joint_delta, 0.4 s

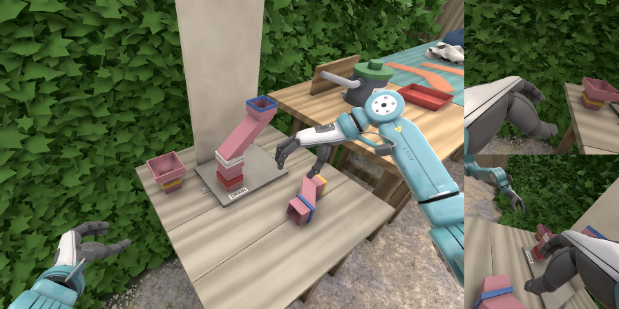R joints 45 43 1 90 -91 91 136, 552 -321 135, 2 29 -96, 52 82 25, 62, tips 15 8 125, 21 85 125, 4 86 125. L joints 28 30 -38 125 -8 -68 108, 564 123 69, 50 -59 -64, -77 -64 -1, 57, tips 15 -11 125, 21 -83 126, 4 -83 126. Torso joints 144. Base. Head -20 40. Camera 225 -30 523, 72 -27 -64, -35 -94 0

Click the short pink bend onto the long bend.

R583537418373458567517501i500500500m500501500 Lt500501500i500500500 B500500500 E499500
